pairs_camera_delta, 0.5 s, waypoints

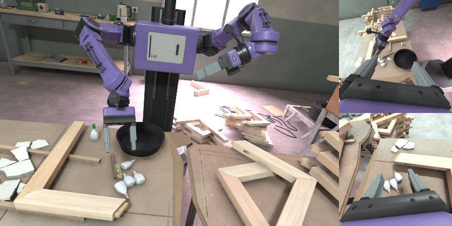R -148 105 617, 10 97 -21, -95 4 -30, 66. L 103 -127 667, -88 40 25, 17 -21 96, 94. Camera 545, 11 -88 -46

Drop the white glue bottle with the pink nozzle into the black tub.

R: position x=-9 y=+66 z=+34 | L: position x=-8 y=+66 z=+34
